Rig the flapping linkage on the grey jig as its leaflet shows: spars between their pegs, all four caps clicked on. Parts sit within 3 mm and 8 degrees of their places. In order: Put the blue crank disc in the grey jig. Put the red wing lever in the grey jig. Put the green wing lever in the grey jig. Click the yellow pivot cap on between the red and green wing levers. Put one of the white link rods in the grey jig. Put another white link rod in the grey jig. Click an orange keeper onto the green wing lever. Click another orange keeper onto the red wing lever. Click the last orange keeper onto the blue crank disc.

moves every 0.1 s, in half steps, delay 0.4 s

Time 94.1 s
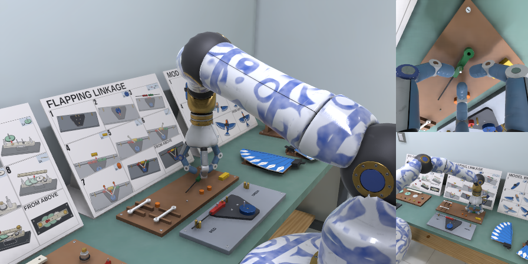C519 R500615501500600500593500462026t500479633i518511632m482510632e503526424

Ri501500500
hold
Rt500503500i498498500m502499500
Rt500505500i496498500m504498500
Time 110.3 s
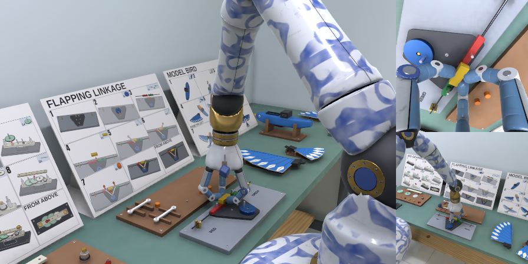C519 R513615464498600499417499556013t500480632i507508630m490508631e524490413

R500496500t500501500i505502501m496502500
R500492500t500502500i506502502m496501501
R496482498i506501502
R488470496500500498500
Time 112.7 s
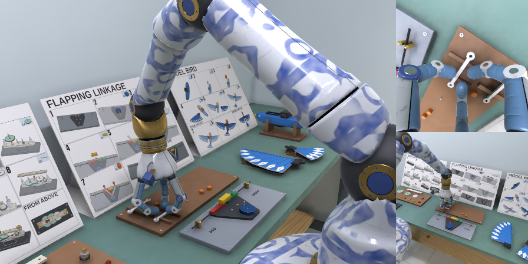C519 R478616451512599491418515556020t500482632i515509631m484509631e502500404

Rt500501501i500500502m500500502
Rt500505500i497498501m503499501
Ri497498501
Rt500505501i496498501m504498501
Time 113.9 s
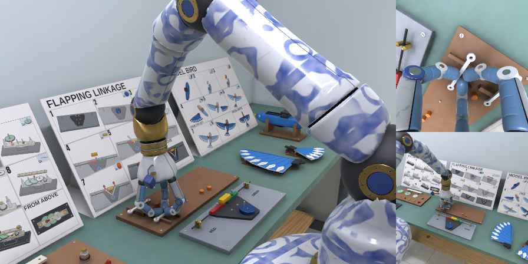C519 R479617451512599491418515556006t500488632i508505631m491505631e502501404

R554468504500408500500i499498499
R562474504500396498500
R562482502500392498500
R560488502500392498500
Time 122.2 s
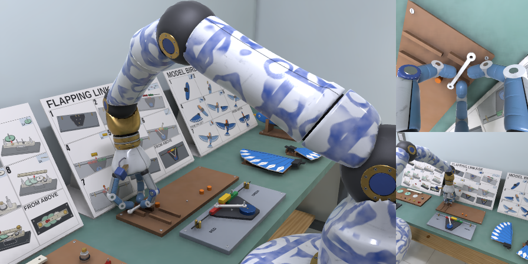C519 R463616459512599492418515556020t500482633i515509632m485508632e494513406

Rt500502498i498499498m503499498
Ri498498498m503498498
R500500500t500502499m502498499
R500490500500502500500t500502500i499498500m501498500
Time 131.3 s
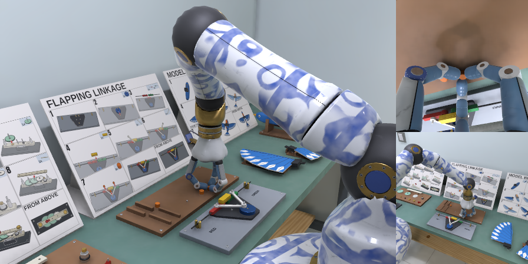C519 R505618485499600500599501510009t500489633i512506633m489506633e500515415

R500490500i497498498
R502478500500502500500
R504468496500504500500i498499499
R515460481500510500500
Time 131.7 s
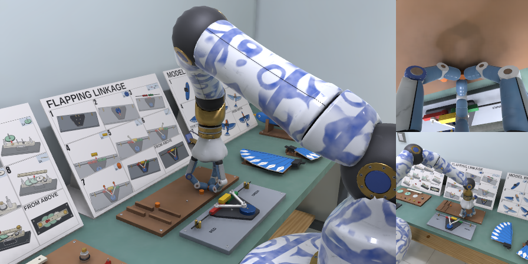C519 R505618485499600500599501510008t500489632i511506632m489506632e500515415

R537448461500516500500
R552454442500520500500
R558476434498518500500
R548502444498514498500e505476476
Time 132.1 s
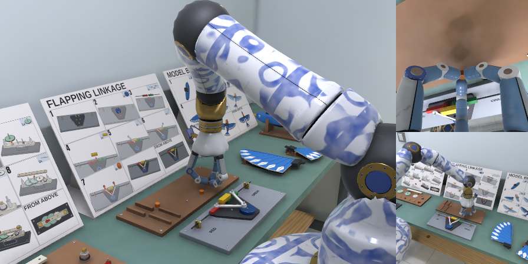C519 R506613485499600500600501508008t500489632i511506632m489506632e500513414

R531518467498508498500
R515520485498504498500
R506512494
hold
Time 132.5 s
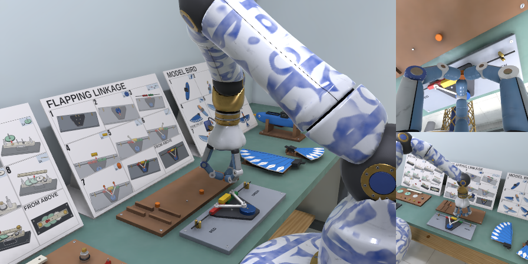C519 R516606473498600501600502495008t500489632i511506632m489506632e503501406

hold
hold
R498502500
R496506500
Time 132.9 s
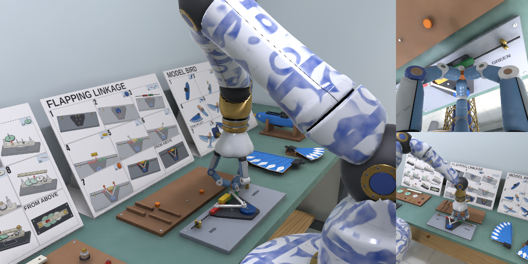C519 R519609470499600500600501492008t500489632i511506632m489506632e503501405

R498506500
R500506500
hold
R500504500
hold
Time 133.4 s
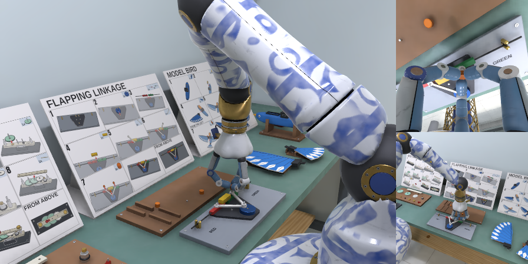C519 R518610470499600500600501492008t500489632i511506632m489506632e502502405

hold
hold
R500500500500500502500t500505497i494496496m508497495
R500502500498500504500t500509494i488493491m513494490
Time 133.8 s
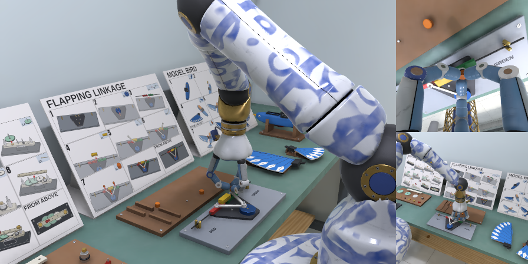C519 R518611470499600500600501492008t500489632i511506632m489506632e502502405

R500506500t500512492i484491487m516492487
R500510500t500511492
R500512500
R500514500
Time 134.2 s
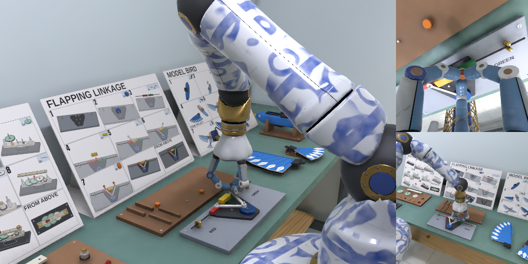C519 R518611470499600500600501492007t500489632i511506632m489506632e502502406

R500510500
R500504500
hold
R500504500
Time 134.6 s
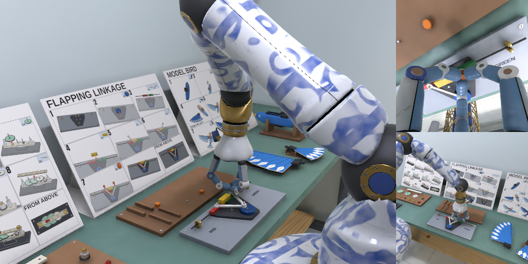C519 R518611470497600499600503492007t500490631i511506632m490506631e503502407

hold
hold
R500500500
R500496500
hold
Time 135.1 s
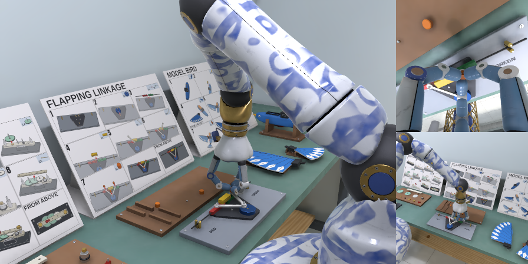C519 R518612470497600499600503492007t500490631i511506632m490506631e503502407

hold
R500498500
hold
Rt500508494i487493490m512494491
R500500500t500503498i495497497m505498497
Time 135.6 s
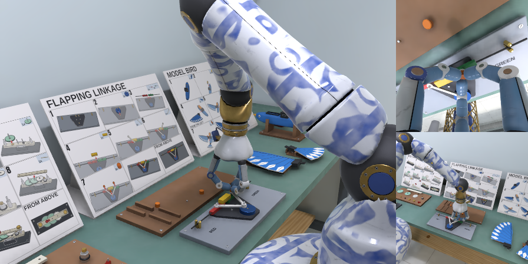C519 R518611470497600499600503492007t500490632i511506632m490506632e503502407

Rt500499500i501500500m499500500
R500502500t500498500i501501500m499501500
Rt500498500i502501500m498501500
Rt500498500i502501500m498501500
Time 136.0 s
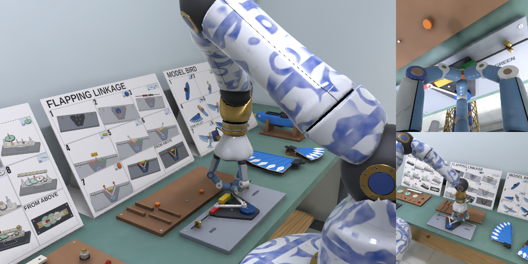C519 R518611470497600499600503492007t500490632i511506632m490506632e503502407

Rt500495500i504503500m496503500
Rt500495500
R500498500i502502500
R500496500
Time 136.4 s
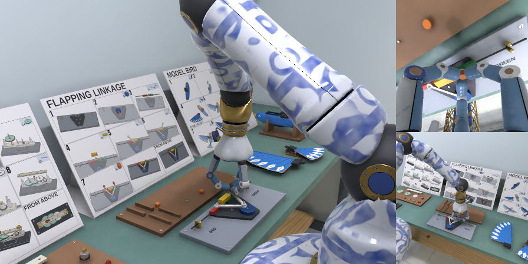C519 R518611470497600499600503492010t500488632i512506632m488506632e503502407

R500492500t500499501m500500501
R496482502
R488474506500498500500
R461476521500490498500
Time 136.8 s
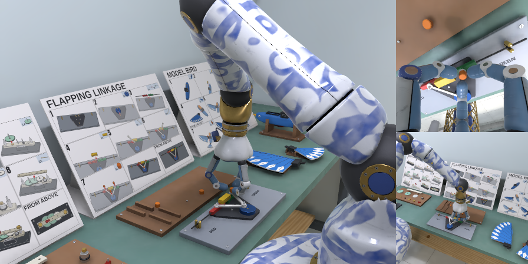C519 R518611470497600499600503492019t500483632i516509632m485509632e503502407

R435488538502484498500
R422510545502480498500
R427528541502480500500
R453536528502484500500e481544519
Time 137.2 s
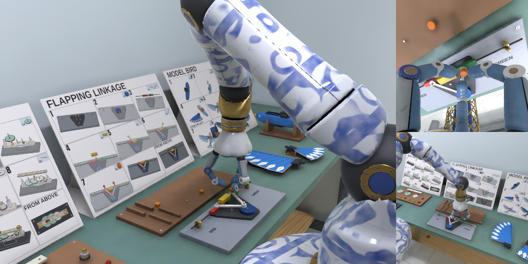C519 R517608471497600499600503493020t500482633i516509632m485509633e503501405

R478534513
R494520502
R500508500
hold
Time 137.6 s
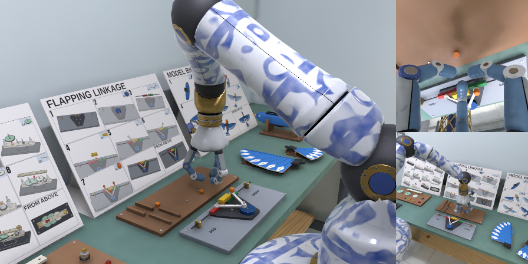C519 R503609479499600499600501506020t500482633i516509632m485509633e499507408

R500500500
R500500500
R500508500
R498518500500498500500
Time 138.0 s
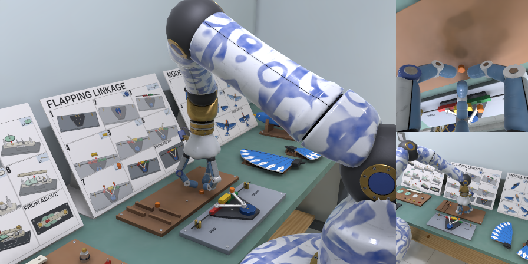C519 R500614480499600500600501509020t500482633i516509632m485509633e497512409

R498520498
R500516498
R500510500
hold
hold
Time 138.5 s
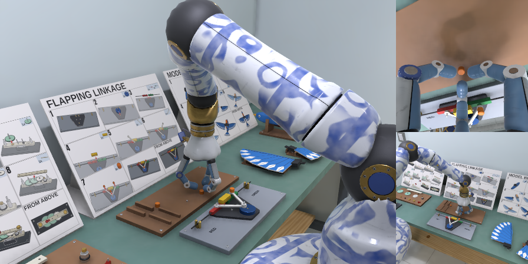C519 R500616480499600500600501510020t500482633i516509632m485509633e497513410

hold
Rt500505500i496497500m505497500
hold
Rt500505500i496498500
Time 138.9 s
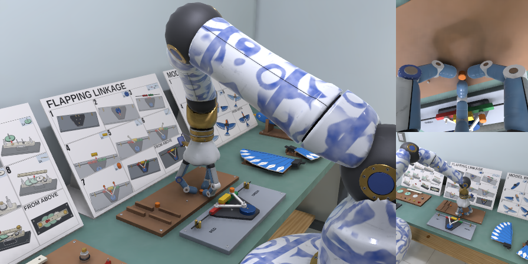C519 R500618480499600500599501510020t500482633i516509632m485509633e497514411

Rt500505500i496498500m505497500
Rt500505500i496498500m505497500
Rt500501499i498499499m502498498
Rt500501497i496498496m504498495
hold
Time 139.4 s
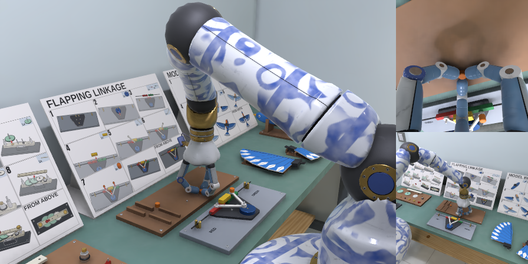C519 R500618480499600500599501510010t500487633i512507633m489507633e497514410

R502496500i497498497m503498497
R502486500
R502474494500492500500
R503464486500478500500
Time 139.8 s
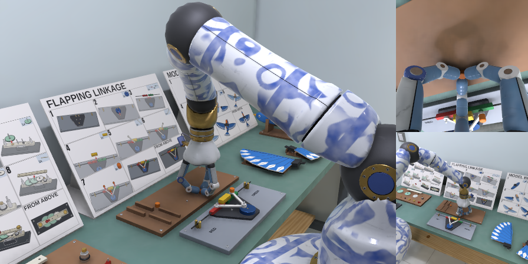C519 R500618480499600500599501510008t500488633i511506632m490506632e497514410

R513456464500454500500
R524456433500424500500
R531468409498408500500
R532486401498406498500e540428450
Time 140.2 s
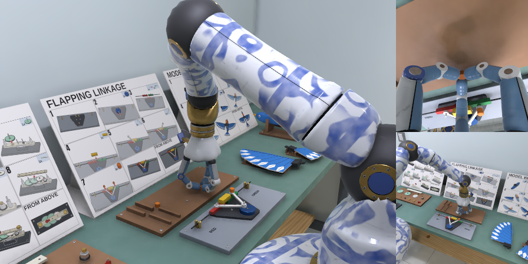C519 R500614479499600500599501514008t500487632i511506632m490505632e498512410

R527504417498426498500e531452465
R516518445498454498500e515478485
R509520474498478498500m503499499e504496500
hold
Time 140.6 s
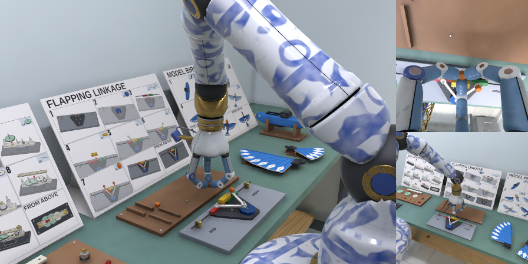C519 R505607465498600501578501562008t500487632i511506632m490505632e504497401

R502502498
hold
hold
R500504500
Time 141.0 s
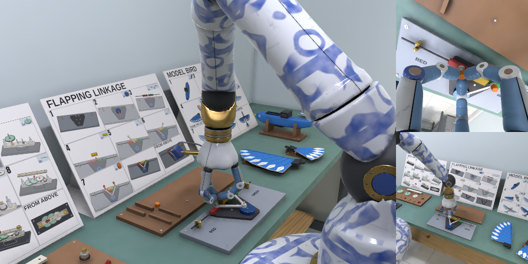C519 R508610455499600500556500583008t500487632i511506632m490505632e508491397

R502508502498500502500
R502508502
R502506500
R500506498
hold
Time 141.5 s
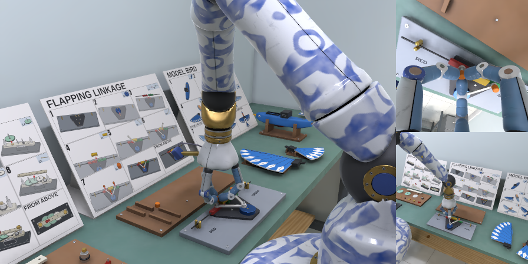C519 R509610455499600500556501583008t500488632i511506632m490506632e508491397

R500502500
Ri498498498
hold
hold
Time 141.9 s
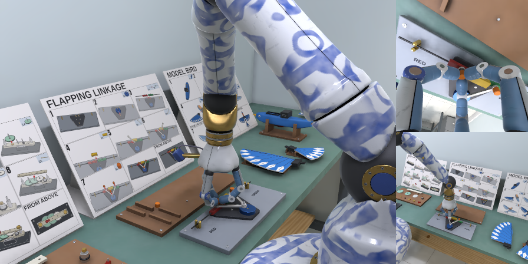C519 R509612455498600499556502583008t500488632i511506632m490506632e508492399

R500502500502500500500t500505497i494495496m507496495
R500504500504500500500t500509494i488492491m512493490
R500508500t500512491i484491487m516491486
R500510500t500512492
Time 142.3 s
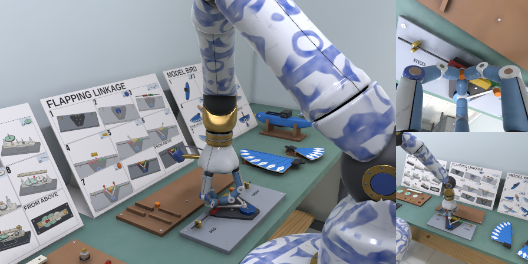C519 R509612455498600499556502583008t500488632i511506632m490506632e508492399

R500512500i485491488
R500514500m515491487
R500510500
R500504500
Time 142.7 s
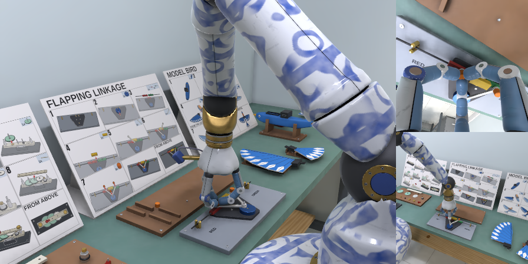C519 R509613455498600501556500583007t500488631i511505631m491505632e508492399

R500502500
hold
hold
R500500500
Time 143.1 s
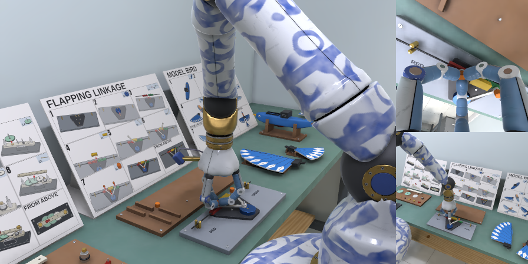C519 R509613455498600501556500583007t500488631i511505631m491505631e508492399

R500496500
hold
hold
hold
R500500500t500506496i492495494m508495494
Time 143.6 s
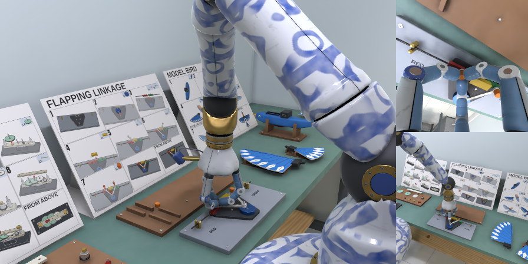C519 R509613455498600501556500583007t500488632i511505631m491505631e508492399

R500502500t500500499i499500500m501500500
Rt500499500i501500500m499500500
Rt500498500i502501500m498501500
Rt500498500
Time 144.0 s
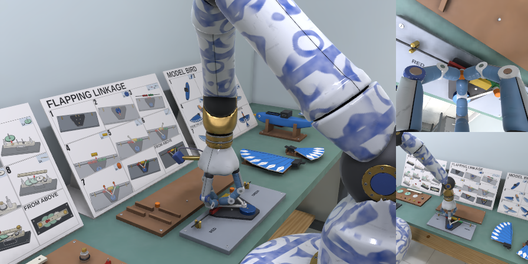C519 R509613455498600501556500583007t500488632i511505631m491505632e508492399

Rt500497500i502501500m498502500
Rt500497500i503501500m498502500
Ri502501500m497502500
R500496500
R498492500i500501501m498501501
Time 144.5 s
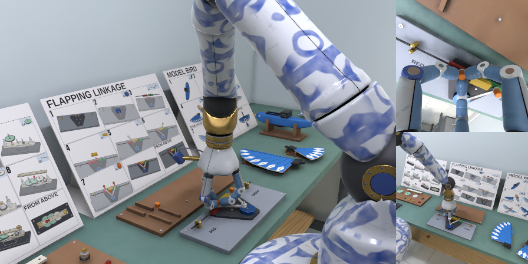C519 R509613455498600501556500583011t500486632i512506631m489506632e508492399

R494484502500502500500t500500501i500501501
R484476505500510500500
R454476512496530498500m499500500
R423482521490552496500
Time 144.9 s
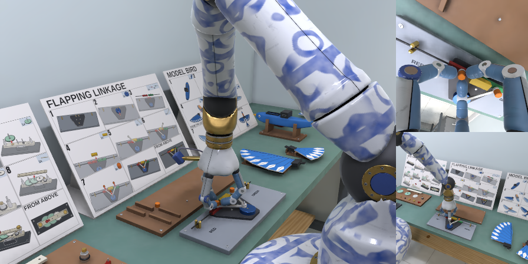C519 R509613455498600501556500583017t500483632i515507631m487508632e508492399

R397492528484574497500
R387502530482588499500
R393512528484584503500
R407522523488570504500
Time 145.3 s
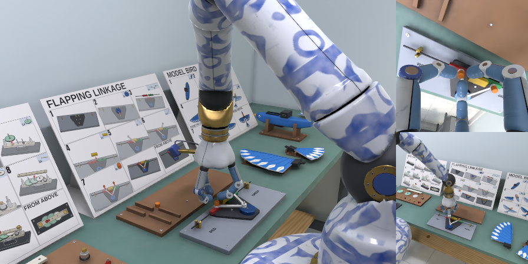C519 R505609456499600500564501577018t500483633i515508632m485508633e506492396

R441528516492544504500
R468530509496524504500
R488518504
R498506502
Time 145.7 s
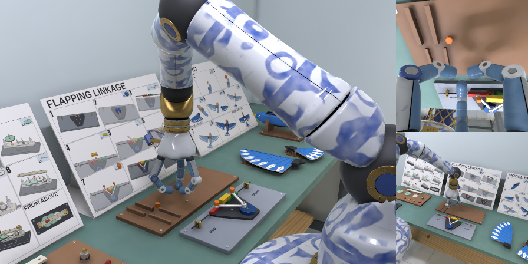C519 R483608462498599488595506531018t500483633i515508632m485508633e495506399

hold
hold
R498510498
R498518496500498500500
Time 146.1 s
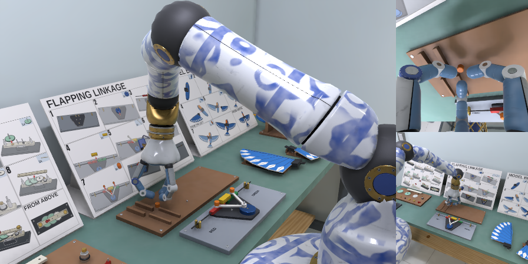C519 R474613464493599485599508509018t500483633i515508632m485508633e492513403

R498520498
R500516500
hold
hold
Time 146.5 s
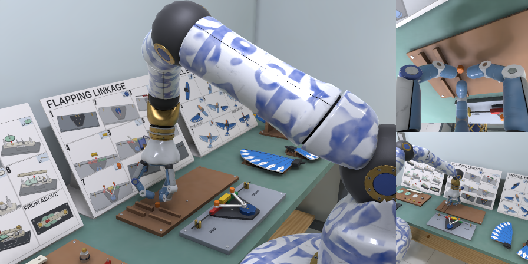C519 R474614464493599486599509509018t500483633i515508632m485508633e492513403

R500500500
hold
Rt500503500i498499500m502499500
Rt500505500i496498500m504498500
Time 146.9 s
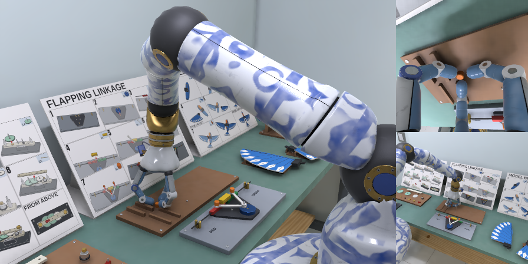C519 R474618464493599485599509510018t500483633i515508632m485508632e492515404

Rt500505500i496498500m504498500
Rt500505500i496498500m504498500
Rt500499500i496498500m499500500
Ri496498500
Ri496498500m499500499
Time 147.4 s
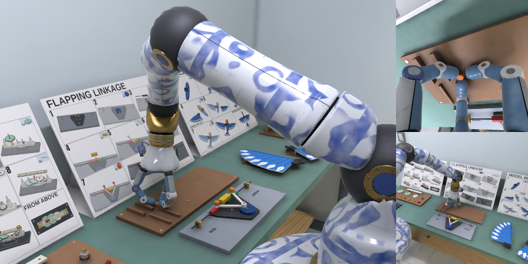C519 R474618464493599486599509510013t500486633i513507632m487507633e492515404

Ri496497500
Rt500501499i500500499
Rt500503498i498499498m503498498
hold
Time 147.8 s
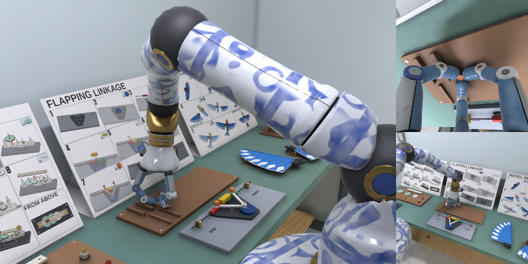C519 R474618464493599486599509510010t500486633i508505633m487507633e492515404

R500492500t500502499e496500494
R502484500
R510474498
R524466497
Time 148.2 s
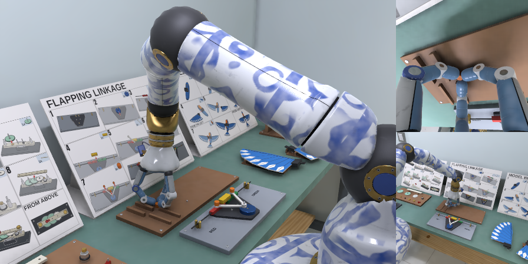C519 R474618464493599486599509510008t500487632i507504632m487507632e492515404

R556458492
R590458487
R611466484m503499499
R619478482498502498500t500502499
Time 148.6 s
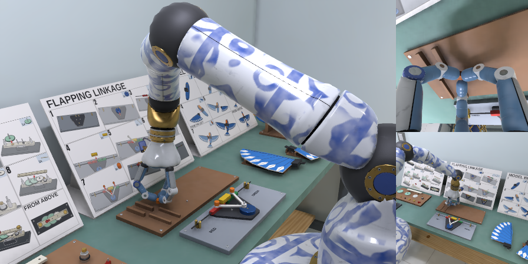C519 R475614463493599486599509510007t500487632i507504632m488507632e492514402

R623488481498502498500i497498498m504499498e536464505
R623496479e534472511
R613502482m503498498
R599508484
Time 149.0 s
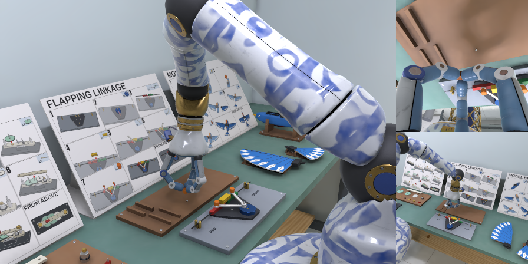C519 R493606461492599486599510510007t500487632i507504632m488507632e498503401

R570516489i497499498
R540520495
R516514497
hold
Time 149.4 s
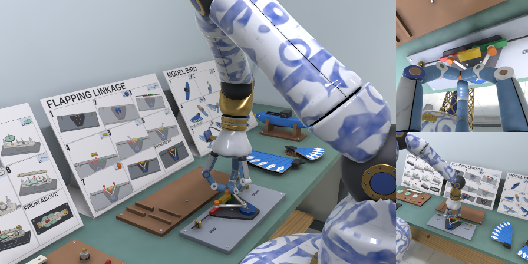C519 R517606457492599486599510509007t500487632i507504632m488508632e506496402

hold
R500500500
hold
R498502500498500498500
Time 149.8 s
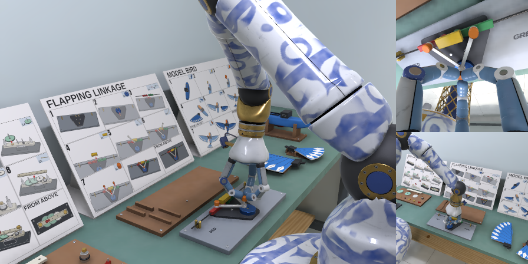C519 R525609456492599486599509509007t500487632i507504632m488507632e509496406

R498506502
R498506500
R500506498
R500504498
R500504500
